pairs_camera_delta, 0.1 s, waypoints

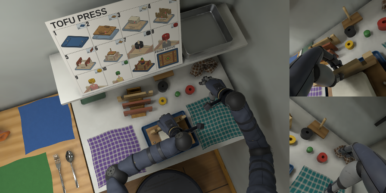R 295 -15 1059, -1 30 96, -33 -90 28, 96, tips 15 -12 123, 21 106 124, 4 106 125, -13 107 122, -28 104 102. L 114 134 1085, 0 28 96, 47 85 -24, 7, tips 15 -35 125, 25 -56 126, 6 -57 125, -10 -43 56, -22 -42 51. Base. Camera 1180, 1 -30 -96

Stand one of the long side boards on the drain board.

R: position x=+0 y=+0 z=+0 | L: position x=-2 y=+1 z=+2 rotation rx=-0.8 ry=+0.5 rz=+1.5 grip=-7 thumb thumb_x=+2 thumb_y=-15 thumb_z=-5 index index_x=-2 index_y=+7 index_z=-2 middle middle_x=+0 middle_y=+6 middle_z=-2 ring ring_x=+0 ring_y=+1 ring_z=+1 little little_x=+1 little_y=+1 little_z=+1 | base forward=-1 left=+0 turn_left=+0.0
